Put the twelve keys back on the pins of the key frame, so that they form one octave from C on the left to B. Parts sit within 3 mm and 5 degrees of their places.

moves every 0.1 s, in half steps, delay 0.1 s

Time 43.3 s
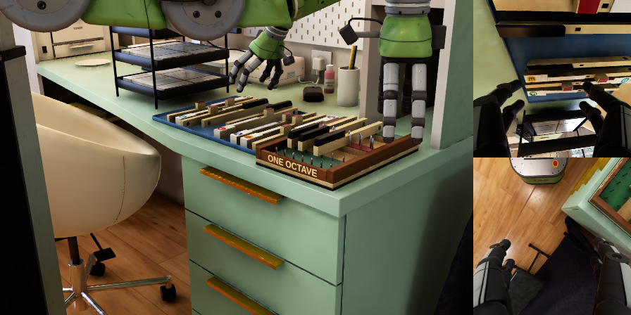C521 R557558443500600500519500598126t518426647i518574647m482574647r482426647e486511416 L507581611462588527426488434096t518556647i518444647m482445647r482555646e482520534

L497534497
L498530499i500499500
L498524499
L497520497
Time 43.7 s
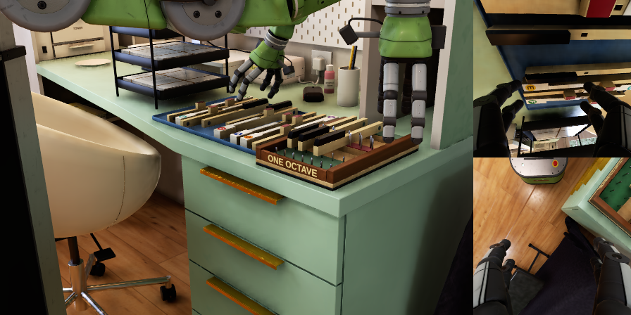C521 R557558443500600500519500598126t518426647i518574647m482574647r482426647e486511416 L507587611462588527426488434098t518557647i518443647m482443647r482557646e482521535

L498516496
L498508499
L498502499
hold
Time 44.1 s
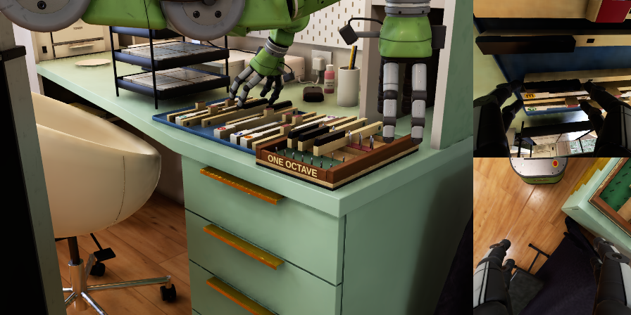C521 R557558443500600500519500598126t518426647i518574647m482574647r482426647e486511416 L507591611462588527426488434099t518557647i518443647m482443647r482557646e482522535

hold
hold
Lt500494500i500505500m500505500r500494500
Lt500489500i500511500m500510500r500489500
Lt500496501i500505501m500505501r500494501
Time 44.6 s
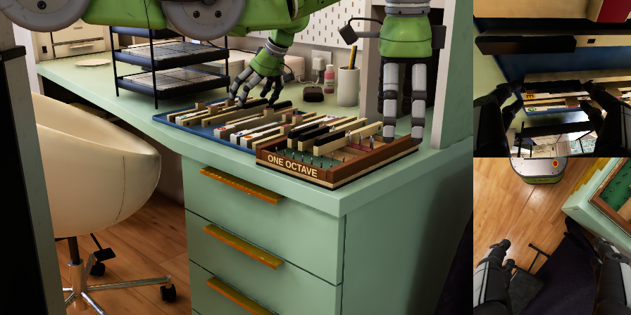C521 R557558443500600500519500598126t518426647i518574647m482574647r482426647e486511416 L507591611462588527426488434097t518556647i518444647m482444647r482556646e482522535

Lt500490500i500515500m500515500r500485500
Lt500482499i500528498m500526498r500474498
Lt500476497i500535495m500532495r500468495
L498494499
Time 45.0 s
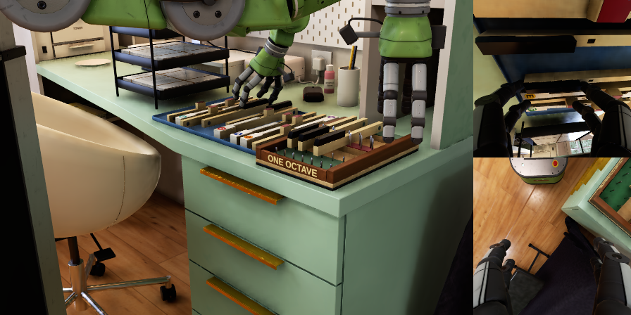C521 R557558443500600500519500598126t518426647i518574647m482574647r482426647e486511416 L507591611462588527426488434083t518550647i518450647m482461647r482538647e482522535

L498486499t500475497i500533495m500510497r500490497
L498472499t500481498i500526497m500494501r500506501
L497456497t500485499i500521498m500487503r500513503
L502438491498506499500t500489499i500517499m500484503r500516503e496496492
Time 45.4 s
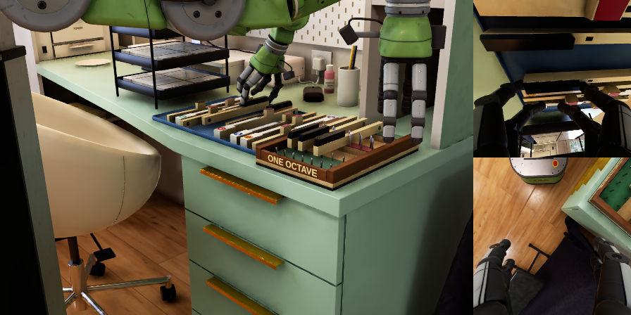C521 R557558443500600500519500598126t518426647i518574647m482574647r482426647e486511416 L507589611462588528426489434082t518548647i518450647m482481643r482518643e482521535

L511418483498516499500t500491500i500515500m500487502r500513502e494498482
L528420463498530499500t500493500i500513500m500490501r500510501e494506467
L545436439497546497500t500494500i500511500m500493500r500507501
L559462419493556496500i500510500m500494500r500505500
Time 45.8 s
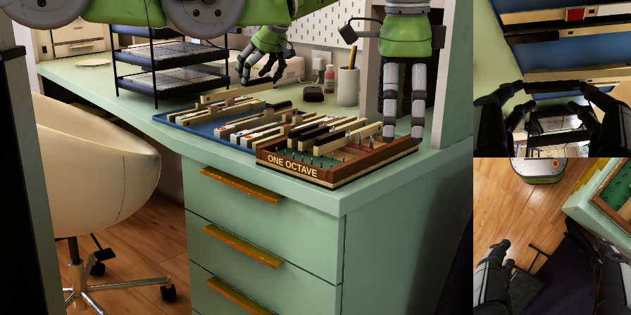C521 R557558443500600500519500598126t518426647i518574647m482574647r482426647e486510416 L511574607467589531418489443084t518548646i518449647m482464646r482535646e480522530

L563480410488560496500t500494500r500504500
L562492406484562495500t500495500i500509500m500497500r500503500
L557498405482564493500m500498500r500503500
L551498402479566494500m500498500
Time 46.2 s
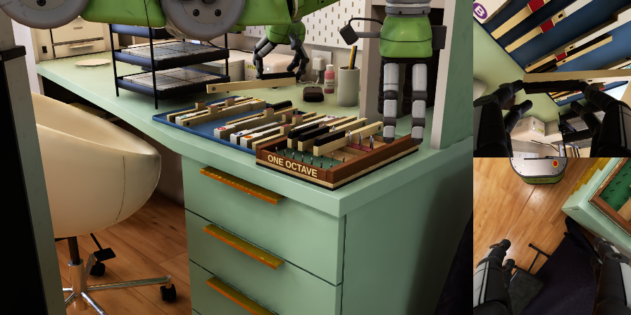C521 R557558443500600500519500598126t518426647i518574647m482574647r482426647e486510416 L524569590485592535402490483084t518549646i518448646m482459646r482540646e476526518

L547498401478566498500i500508500
L543498400479568501500
L540500401480568502500i500509500
L533500403483568502500t500494500i500510500m500501500r500499500
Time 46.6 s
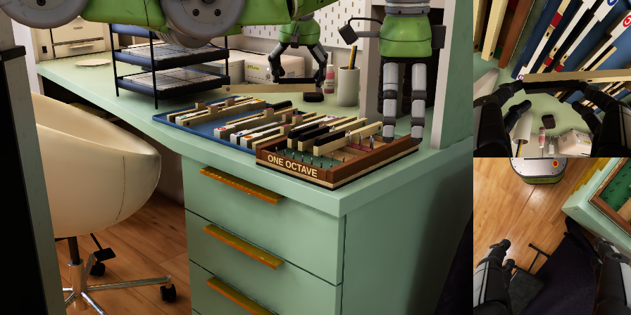C521 R557558443500600500519500598126t518426647i518574647m482574647r482426647e486510416 L535569569502597525405493532085t518549646i518448646m482457646r482542646e473528510

L529500402486570504500
L523498402492572504500
L518500406499572502500
L514500410504570495500i500509500
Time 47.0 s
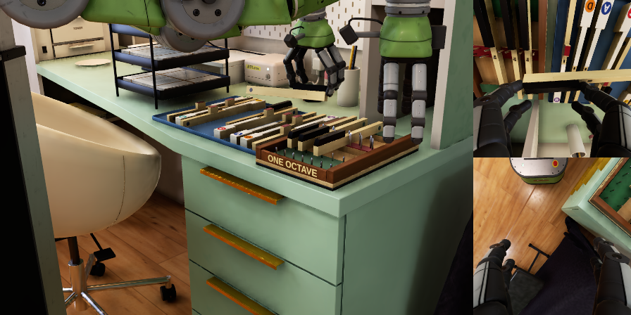C521 R557558443500600500519500598126t518426647i518574647m482574647r482426647e486510416 L542569549509599514433496574084t518549646i518448646m482458646r482542646e471529504

Re502498501 L510500415505568491500m500499500r500501500e470530470
L505500421507568488500t500495500i500508500
L501500426507568485500
L502498432505568481500m500499500
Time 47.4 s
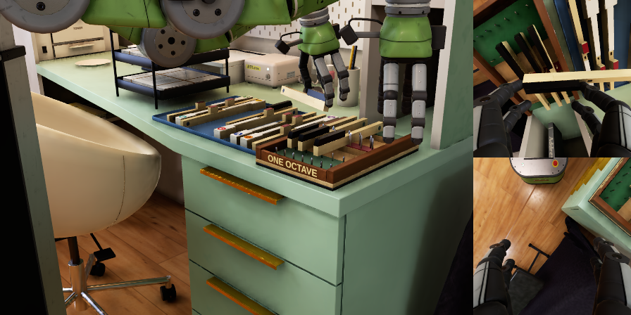C521 R557558443500600500519500598126t518426647i518574647m482574647r482426647e486510416 L544569531521597511477494597085t518549646i518448646m482457646r482542646e464534498

L502500437504566480500
L503500440501566480500t500494500i500509500
L504500444498566480500i500510500m500501500r500499500
L509500448497566482500
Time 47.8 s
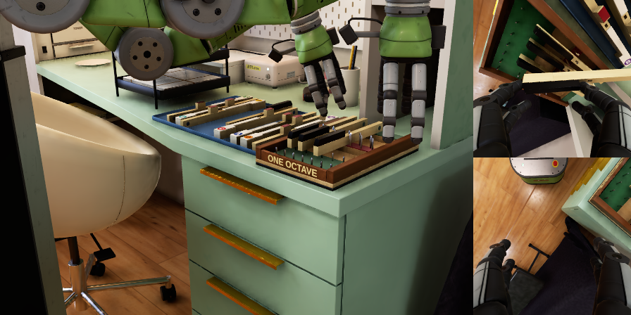C521 R557558443500600500519500598126t518426647i518574647m482574647r482426647e486510416 L546569517537593500525491596085t518549646i518448646m482457646r482542646e454539494

L514502452497566487500
L514508457498558493500
L514516467498544496500i500509500
L509520479498526499500m500499500r500501500
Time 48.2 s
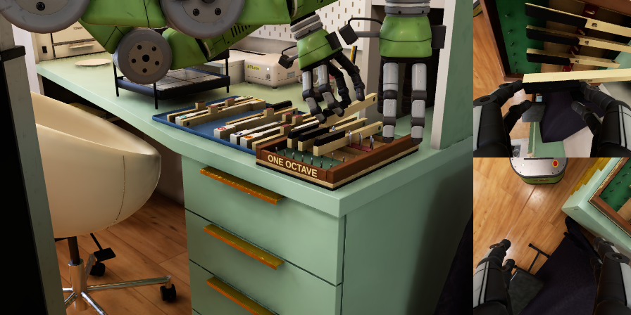C521 R557558443500600500519500598126t518426647i518574647m482574647r482426647e486510416 L549570506541589479564488576084t518549646i518448646m482457646r482542646e455540494

L500520490498512499500t500495500
L498512496i500508500
hold
hold
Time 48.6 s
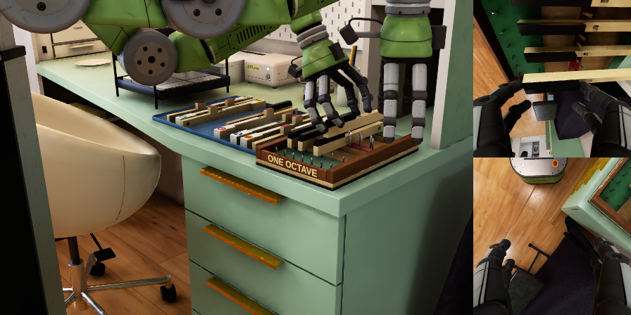C521 R557558443500600500519500598126t518426647i518574647m482574647r482426647e486510416 L550574504538588473573489567085t518549646i518448646m482457646r482542646e456541495

L497498500t500494500i500509500
hold
L498502499
L501508498503498500500
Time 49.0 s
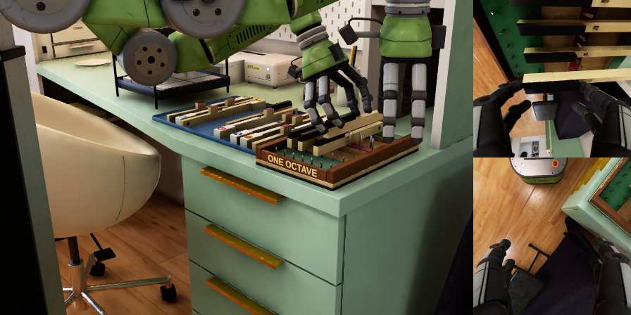C521 R557558443500600500519500598126t518426647i518574647m482574647r482426647e486510416 L550574504538588473573489567085t518549646i518448646m482457646r482542646e456541495

L501512498
L500514500
L498516499501500498500
L498518499
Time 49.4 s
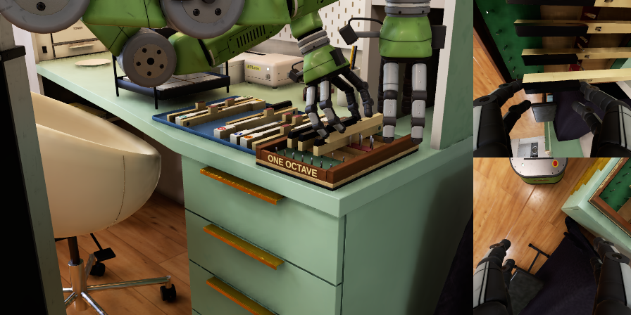C521 R557558443500600500519500598126t518426647i518574647m482574647r482426647e486510416 L551577504538589474573488568085t518549646i518448646m482457646r482542646e456542495

L498518499
L497520500i500509501
L497518500
L498516499
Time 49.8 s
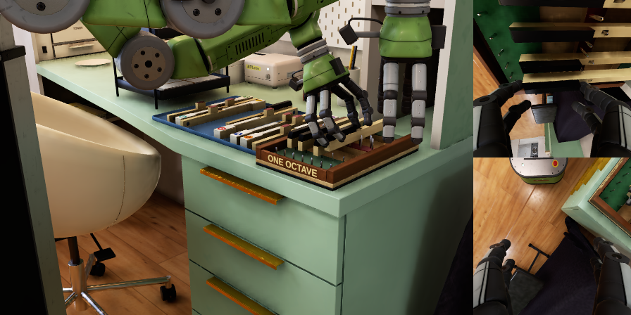C521 R557558443500600500519500598126t518426647i518574647m482574647r482426647e486510416 L551582504539589475573488568085t518549646i518448646m482457646r482542646e455543494

L498512499i500510500m500501500r500499500
L497508497t500493500i500511500m500502500r500498500
L497506497
hold
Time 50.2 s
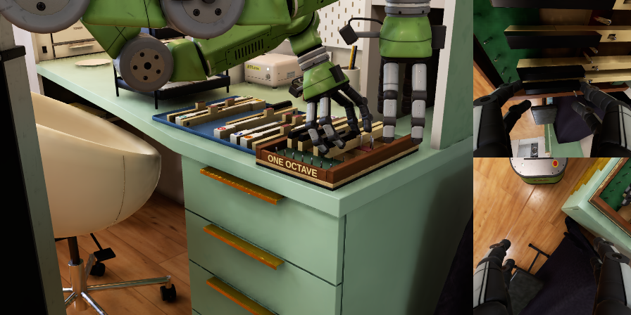C521 R557558443500600500519500598126t518426647i518574647m482574647r482426647e486510416 L551585504539589475573487568084t518549646i518449646m482457646r482542646e455543494

Lt500494500i500510500
Li500509500m500499500r500501500
hold
Lt500497500i500504500
